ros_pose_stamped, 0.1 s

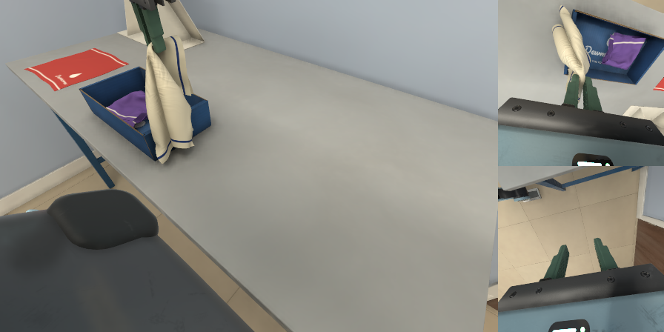R 466 -289 151, 1 0 -100, 100 0 1, 46. L 453 468 223, 10 14 -99, -2 99 14, 10. Base. Head 40 47. Camera 221 51 373, 52 44 -73, 64 -77 0
right_pose: {position: {x: 0.4657, y: -0.2886, z: 0.1515}, orientation: {x: 0.709, y: 0.706, z: 0.002, w: 0.003}}
right_gripper: {position: 0.0455}
left_pose: {position: {x: 0.4534, y: 0.4681, z: 0.2229}, orientation: {x: -0.004, y: 0.996, z: 0.070, w: 0.051}}
left_gripper: {position: 0.0097}
base: {forward: 0.0000, left: 0.0000, turn_left: 0.000}
head: {pan: 0.698, tilt: 0.820}

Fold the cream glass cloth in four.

right_pose: {position: {x: 0.4658, y: -0.2887, z: 0.1516}, orientation: {x: 0.709, y: 0.706, z: 0.003, w: 0.003}}
left_pose: {position: {x: 0.4607, y: 0.4493, z: 0.2448}, orientation: {x: -0.004, y: 0.994, z: 0.087, w: 0.065}}
left_gripper: {position: 0.0059}
base: {forward: 0.0000, left: -0.0001, turn_left: 0.000}
head: {pan: 0.697, tilt: 0.820}
